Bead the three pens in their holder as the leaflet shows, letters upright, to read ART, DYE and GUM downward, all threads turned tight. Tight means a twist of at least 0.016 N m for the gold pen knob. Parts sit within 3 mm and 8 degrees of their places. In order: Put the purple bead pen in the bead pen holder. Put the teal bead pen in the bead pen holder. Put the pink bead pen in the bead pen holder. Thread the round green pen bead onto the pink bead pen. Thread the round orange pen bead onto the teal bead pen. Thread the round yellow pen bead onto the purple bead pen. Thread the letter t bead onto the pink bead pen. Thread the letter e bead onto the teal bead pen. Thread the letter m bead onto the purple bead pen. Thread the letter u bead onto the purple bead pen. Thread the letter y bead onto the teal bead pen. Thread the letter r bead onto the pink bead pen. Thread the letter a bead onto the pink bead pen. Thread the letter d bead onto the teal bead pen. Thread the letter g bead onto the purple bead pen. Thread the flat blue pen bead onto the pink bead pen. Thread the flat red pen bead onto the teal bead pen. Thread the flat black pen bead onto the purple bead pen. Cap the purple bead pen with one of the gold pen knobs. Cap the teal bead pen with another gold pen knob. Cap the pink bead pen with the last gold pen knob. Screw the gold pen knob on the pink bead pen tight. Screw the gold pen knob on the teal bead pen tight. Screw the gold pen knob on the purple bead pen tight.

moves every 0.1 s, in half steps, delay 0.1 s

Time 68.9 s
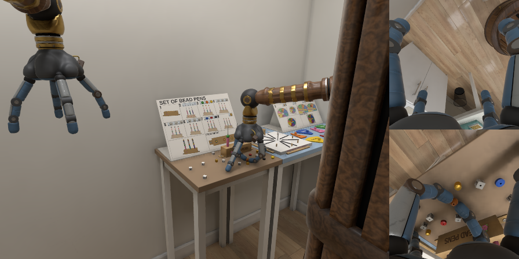C517 R558608478500600500432500574012t500484663i641500662m500515663r359500662e640509420 L411536398500600500579500561195t500610679i610500679m500390679r390500679e439457298

Rm500497498r506500504
R504496499
R504474499
R502446500
R504428499
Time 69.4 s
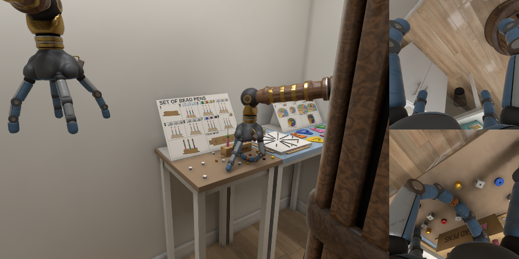C517 R558606478500600501432500574012t500484663i640500663m500515663r366500667e641509420 L411536398500600500579500561195t500610679i610500679m500390679r390500679e439457298

R504420499
R502416501
R499416506
R497418519e480502501
R493422531e467502506
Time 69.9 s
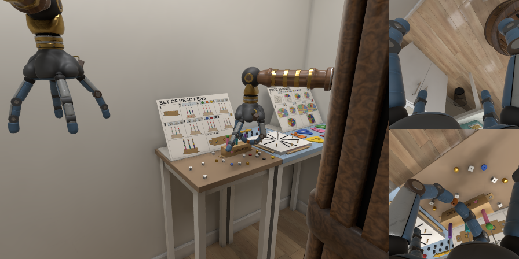C517 R558584479500600501432499574012t500484663i640500663m500515663r366500666e647508423 L411536398500600500579500561195t500610679i610500679m500390679r390500679e439457298

R489438538e466498523
R488456544e481488550
R489464548e501476580
R486462561e503466596
R480460571e490464593
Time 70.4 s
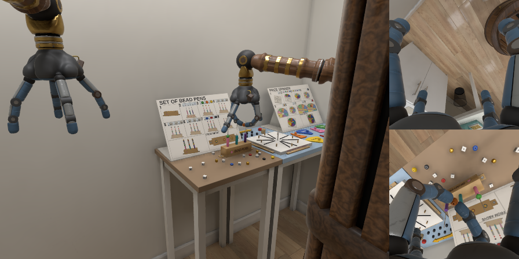C517 R555569490501600500432500574012t500484663i640500663m500515663r366500666e642505433 L411536398500600500579500561195t500610679i610500679m500390679r390500679e439457298

R482474560e485470572
R488494542
R495502522
hold
R504500499500500502500
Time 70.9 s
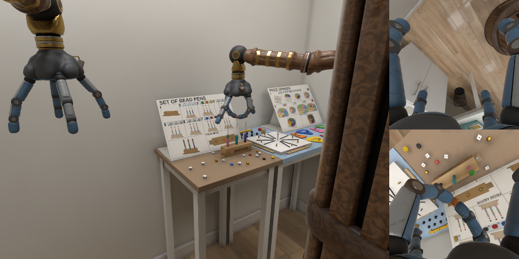C517 R550564504501600500432501574012t500484663i640500663m500515663r366500666e639499449 L411536398500600500579500561195t500610679i610500679m500390679r390500679e439457298

hold
hold
hold
hold
R502512500
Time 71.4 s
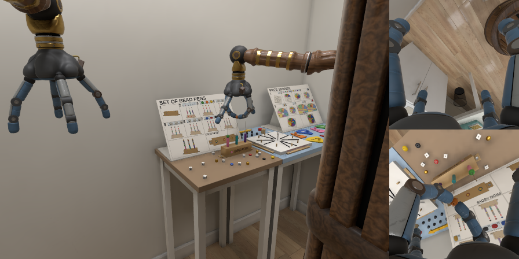C517 R550564504500600500432500574012t500484663i640500663m500515663r366500666e639499449 L411536398500600500579500561195t500610679i610500679m500390679r390500679e439457298

R502522500
R502522500
R502516500
R504512499
R504510499
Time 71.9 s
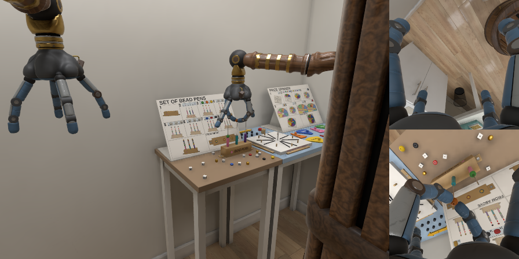C517 R550569504500600500432500574012t500484663i640500663m500515663r366500666e639499448 L411536398500600500579500561195t500610679i610500679m500390679r390500679e439457298

hold
hold
hold
R501514498t500503498i499500500m500498499
R502528500
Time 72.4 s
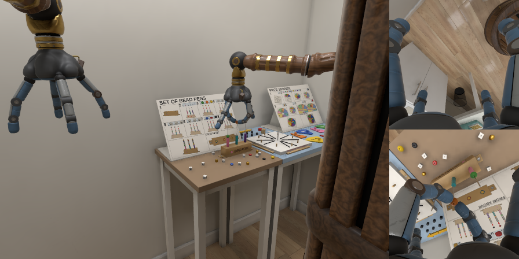C517 R550570504500600500432500574012t500484663i640500663m500515663r366500666e639499448 L411536398500600500579500561195t500610679i610500679m500390679r390500679e439457298

R504534499
R504534499t500502498i496500503
R503536497
R503534497e497498503
R504532499
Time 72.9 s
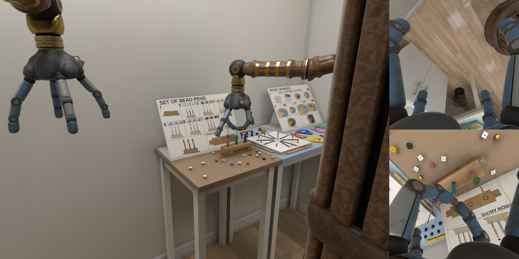C517 R550580504500600500432500574011t500485662i636500666m500516664r366500666e637500447 L411536398500600500579500561195t500610679i610500679m500390679r390500679e439457298

R504528499t500501499
R501516498t500501500m500499500
Rt500499500i501500499m500501500
Rt500499500m500502500
Rt500498500m500502500
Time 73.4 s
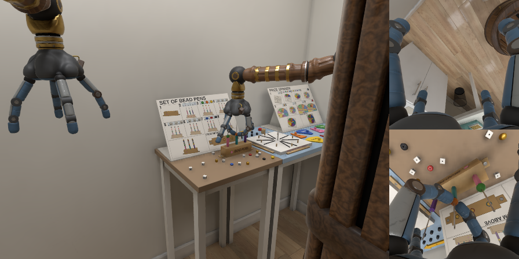C517 R550586504500600500432500574012t500484662i634500667m500516664r366500666e636500447 L411536398500600500579500561195t500610679i610500679m500390679r390500679e439457298

Rt500497500m500503500
Rt500497500m500503500
Ri504500497r496500497
Ri507500495r492500494
Ri508500494m500501499r491500494
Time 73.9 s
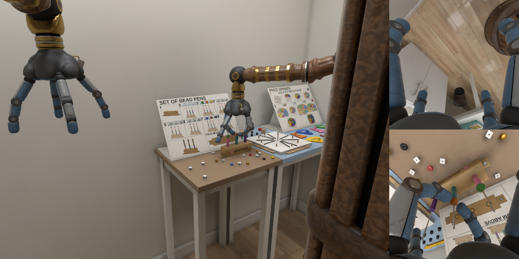C517 R550586504500600500432500574020t500481662i636500666m500520664r365500666e637500447 L411536398500600500579500561195t500610679i610500679m500390679r390500679e439457298

Ri507500495m500500499r493500495
Rr496500496
Ri502500498r498500498
R502494500t500499500i501500499r498500498
R502470500i503500497
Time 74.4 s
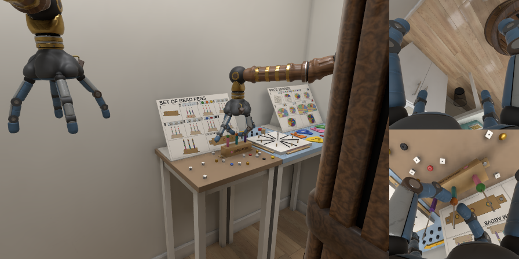C517 R550586504500600500432500574020t500480662i644500660m500520663r356500659e637500447 L411536398500600500579500561195t500610679i610500679m500390679r390500679e439457298

R504444499
R504420499
R507412496500504500500e512492514
R531440484500516500500
R556478470498530500500
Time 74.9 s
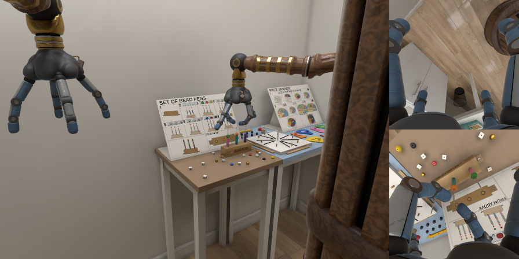C517 R551570504499600501433499574021t500479662i643500660m500520663r354500658e639500447 L411536398500600500579500561195t500610679i610500679m500390679r390500679e439456298

R559498465498534500500
R549504472498528500500
R539508476498522500500e488522433
R536510479500520498500e469522425
R536510479500520498500e449522412
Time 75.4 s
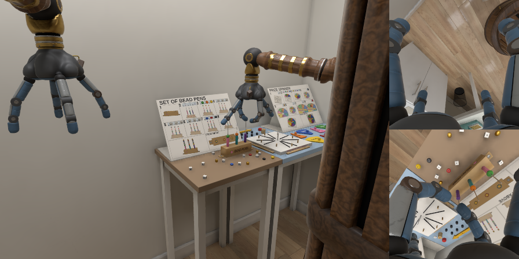C517 R563567497497600500454499589021t500479662i643500660m500520663r354500658e641507426 L411536398500600500579500561195t500610679i610500679m500390679r390500679e439456298

R533504482500520500500e427518405
R531502482500518500500e409512407
R532506480500516498500e421502423
R535512473499516496500e443498436
R534510479499518496500e462496454
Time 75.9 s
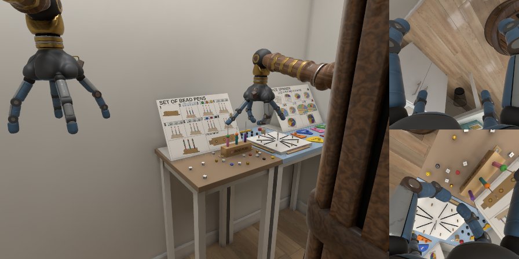C517 R571569493496600500470499595021t500479662i643500660m500520663r354500658e621511401 L411536398500600500579500561195t500610679i610500679m500390679r390500679e439457298

R531508482500516498500e475496465
R533510484500518498500e481496465
R545528474500526500500e467492448
R560548467500534500500
R550570469500528500500
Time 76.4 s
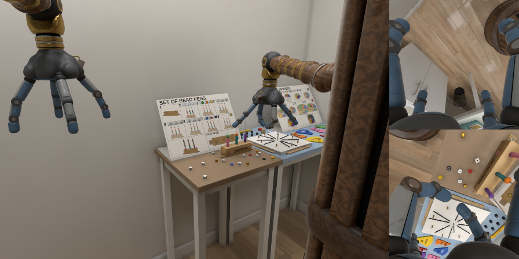C517 R581573488496600500489500599021t500479662i643500660m500520663r354500658e612510388 L411536398500600500579500561195t500610679i610500679m500390679r390500679e439457298

R532586480500518498500
R516578490
R507560496
R504532499502500500500
R502510500
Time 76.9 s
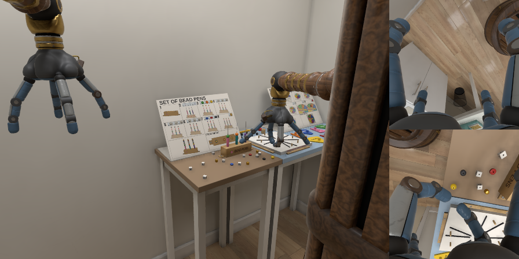C517 R588593483497600500504501600021t500479662i643500660m500520663r354500658e608508382 L411536398500600500579500561195t500610679i610500679m500390679r390500679e439457298

hold
hold
R501476498e491498496
R502450500e488496495
R502432500e493498496
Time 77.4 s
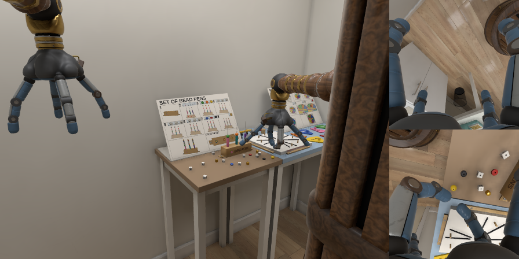C517 R588592483497600501504500600021t500479662i643500660m500520663r354500658e607508381 L411536398500600500579500561195t500610679i610500679m500390679r390500679e439457298

R502426500e498500499
R504434499e500500502
R504450499
R502474500
hold
